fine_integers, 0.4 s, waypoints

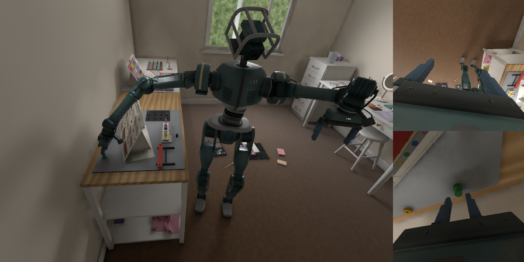R 306 -752 72, 3 -34 -94, 100 9 0, 34. L 478 327 478, 0 0 -100, 0 -100 0, 110. Base. Camera 1132 -136 906, -81 -6 -59, -13 99 7
30610,-75195,7238,19362,21140,-3434,3374,47837,32749,47823,31412,4,-1,11000,0,0,0

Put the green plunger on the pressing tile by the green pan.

30630,-76207,4282,19348,21139,-3439,3374,47834,32745,47823,31414,3,-2,11000,-4,21,1
